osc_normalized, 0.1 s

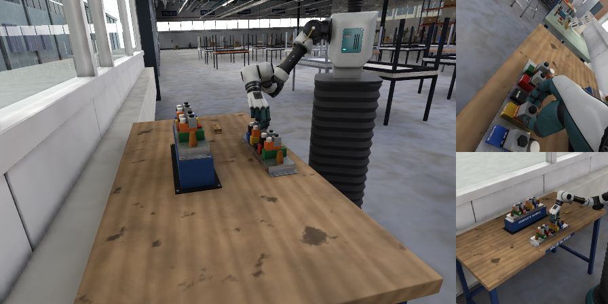R 503 -348 990, 1 3 -100, 87 50 2, 21, tips 13 30 124, 24 65 125, 5 66 125, -10 43 56, -22 41 51. Base. Camera 1619 -142 1327, -88 -29 -37, -29 96 -4

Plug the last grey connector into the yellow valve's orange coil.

[-0.003, -0.001, -0.002, 0.000, 0.000, 0.000, 0.88, 0.000, 0.000, 0.000, 0.000, 0.000, 0.000, 0.000, 0.000, 0.000, 0.000, 0.000, 0.000, 0.000, 0.000, 0.000, 0.000, 0.000, 0.000]
